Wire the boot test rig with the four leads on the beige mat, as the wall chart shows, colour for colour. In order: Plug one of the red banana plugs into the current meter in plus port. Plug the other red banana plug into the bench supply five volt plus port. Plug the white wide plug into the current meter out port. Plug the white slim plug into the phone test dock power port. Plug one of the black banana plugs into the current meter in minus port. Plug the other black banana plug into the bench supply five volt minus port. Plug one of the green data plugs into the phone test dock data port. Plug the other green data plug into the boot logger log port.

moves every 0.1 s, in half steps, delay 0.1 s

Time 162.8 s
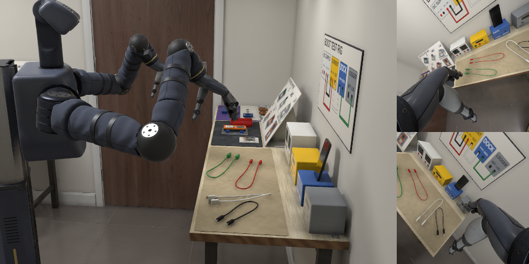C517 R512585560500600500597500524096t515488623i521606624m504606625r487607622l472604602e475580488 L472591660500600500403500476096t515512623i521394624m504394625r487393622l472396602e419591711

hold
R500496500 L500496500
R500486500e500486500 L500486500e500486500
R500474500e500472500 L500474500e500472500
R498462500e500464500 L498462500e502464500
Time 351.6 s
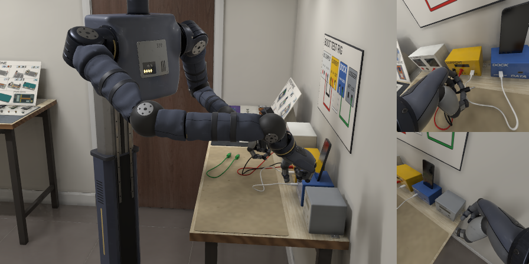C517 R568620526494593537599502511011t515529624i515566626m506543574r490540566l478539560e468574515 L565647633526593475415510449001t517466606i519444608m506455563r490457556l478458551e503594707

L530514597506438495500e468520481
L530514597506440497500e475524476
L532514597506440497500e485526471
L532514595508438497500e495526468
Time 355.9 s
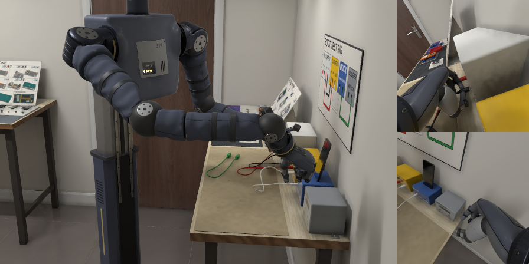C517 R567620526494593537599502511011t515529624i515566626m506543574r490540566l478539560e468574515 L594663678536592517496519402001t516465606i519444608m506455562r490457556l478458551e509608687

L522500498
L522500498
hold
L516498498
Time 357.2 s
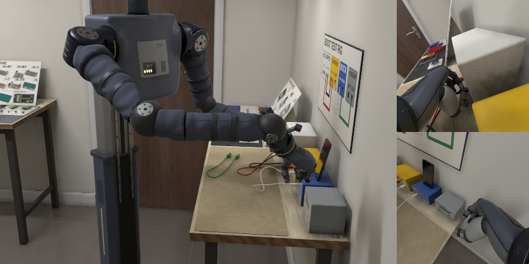C517 R568620526494593537599502511011t515529624i515566626m506543574r490540566l478539560e468574515 L596662678536592516496519402001t516465606i519444608m506455562r490457556l478458551e510609686

Lt503495498i501505497
Lt502495498
Lm500500501
Ll500500501
L498500502
hold
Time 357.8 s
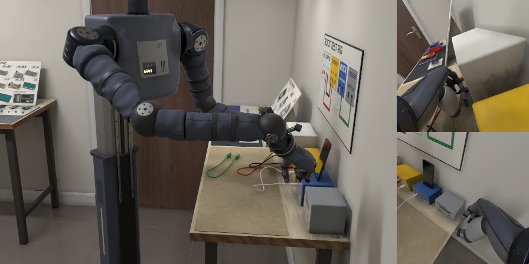C517 R568620526494593537599502511011t515529624i515566626m506543574r490540566l478539560e468574515 L596662678536592516496519402001t517466607i519444608m506455563r490457556l478458551e510608686

hold
hold
Lt501497499i501502499
Lt500499500i500501500
Lt500502500i500498500
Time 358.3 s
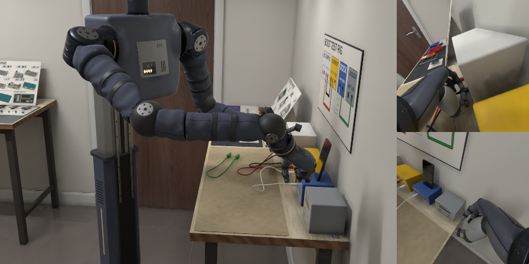C517 R568620526494593537599502511011t515529624i515566626m506543574r490540566l478539560e468574515 L595662678536592517496519402001t517466607i519444608m506455563r490457556l478458551e510608686

Lt500503500i499497500
Lt500504499i499496499
Lt500505501i499493499m500501503r500501502l500500501
Lt500503500m500502506r500500504l501503503
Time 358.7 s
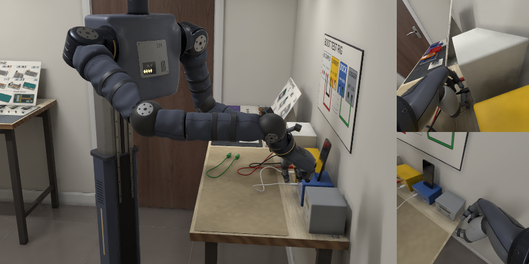C517 R568620526494593537599502511011t515529624i515566626m506543574r490540566l478539560e468574515 L595662678536592517496519402007t517470606i518441608m506455563r490457556l478458551e510608686

Lt501499500i500497500m500502508r500502506l501501503
L500500498m500501507r500501503l501502505
Lr500503504
Lm500499503r500502503l500501504
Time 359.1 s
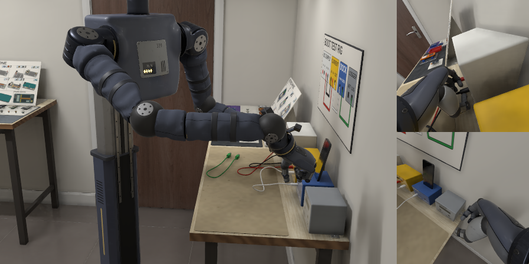C517 R568620526494593537599502511011t515529624i515566626m506543574r490540566l478539560e468574515 L595663678536592516496519402008t518470607i518436608m506457572r490459561l478460556e510608686

L500498500r500501503l500500502
L500492500r500500502l500500502e503496508
L498484500l501500501e503494510
L492474501r500499501e497494512
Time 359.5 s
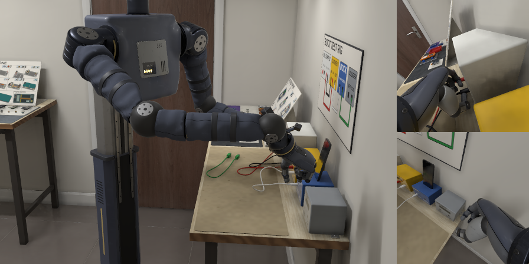C517 R568620526494593537599502511011t515529624i515566626m506543574r490540566l478539560e468574515 L595661678536592517496519402008t518470607i518436608m506456574r490460565l478461559e510608687

L484462502e489492515
L476454502e484492520
L468454503e478490522
L470464505e480492520
